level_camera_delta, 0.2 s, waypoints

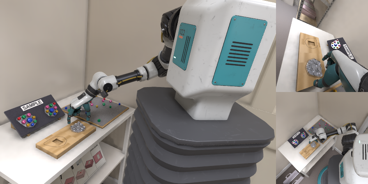R -213 534 836, 0 100 0, -87 0 -49, 51, tips 15 2 125, 15 92 126, 6 44 74, -10 40 66, -22 39 60. Base. Camera 591, 6 38 92, 99 -15 0

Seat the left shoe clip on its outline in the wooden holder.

R496501527500531500501t500500500i500500500m500500500r500500500l500500500 B500500500
